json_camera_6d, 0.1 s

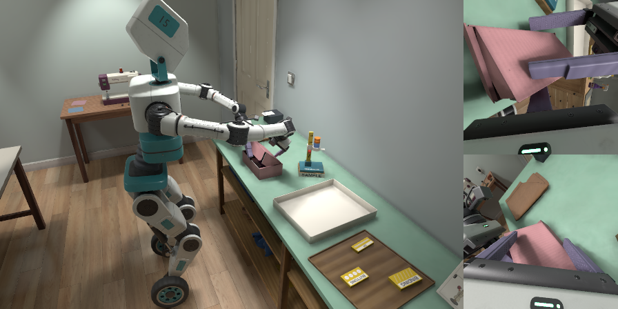R 182 -42 1678, -26 29 92, 76 65 1, 124. L 94 4 1642, 22 94 -25, 29 -31 -91, 0. Base. Camera 896, -2 -87 -49
{"right": {"position": [0.182, -0.042, 1.678], "rotation": [0.592, -0.706, 0.388, 0.764, 0.646, 0.009], "gripper": 0.124}, "left": {"position": [0.094, 0.004, 1.642], "rotation": [0.933, -0.123, 0.339, 0.288, -0.311, -0.906], "gripper": 0.000}, "base": [0.000, 0.000, 0.000]}

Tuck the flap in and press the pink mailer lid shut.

{"right": {"position": [0.179, -0.037, 1.678], "rotation": [0.584, -0.704, 0.403, 0.768, 0.640, 0.005], "gripper": 0.124}, "left": {"position": [0.098, 0.001, 1.643], "rotation": [0.933, -0.138, 0.333, 0.278, -0.312, -0.908], "gripper": 0.000}, "base": [0.000, 0.000, 0.000]}
